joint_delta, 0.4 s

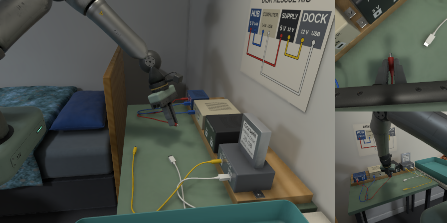R joints -59 52 -47 106 33 25 36, 575 155 77, 33 -24 -91, -59 -81 0, 10. Torso joints 529. Base. Camera 464 -546 455, 12 90 -43, 99 -13 1

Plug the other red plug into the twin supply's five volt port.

R739411722518434364185490 B500500500
